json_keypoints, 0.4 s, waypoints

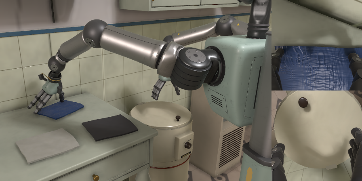R 624 20 850, 0 0 -100, 0 100 0, 126, tips 0 -75 145, 23 74 147, 0 74 147, -23 74 147. L 663 645 869, 30 19 -93, 54 -84 0, 126, tips 0 74 144, 23 -101 131, 0 -74 147, -23 -101 130. Camera -634 701 1393, 87 -34 -34, -37 -93 0
{"right": {"points": [623.9, 20.1, 970.3, 623.7, -53.2, 850.4, 623.5, 92.9, 850.1], "thumb": [0.0, -75.3, 145.1], "index": [23.0, 73.6, 146.7], "middle": [0.0, 73.6, 146.7], "ring": [-23.0, 73.6, 146.7]}, "left": {"points": [627.1, 621.7, 981.5, 702.5, 583.6, 869.1, 623.2, 706.3, 869.4], "thumb": [0.0, 74.3, 144.1], "index": [23.0, -101.0, 130.6], "middle": [0.0, -73.7, 146.6], "ring": [-23.0, -101.3, 130.4]}}

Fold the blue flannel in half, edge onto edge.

{"right": {"points": [624.0, 20.9, 970.3, 623.8, -52.4, 850.5, 623.5, 93.7, 850.1]}, "left": {"points": [625.7, 622.8, 978.1, 701.2, 585.3, 865.7, 620.9, 707.3, 866.0], "thumb": [0.0, 72.3, 146.2], "index": [23.0, -102.9, 128.8], "middle": [0.0, -78.1, 145.8], "ring": [-23.0, -102.5, 129.7]}}
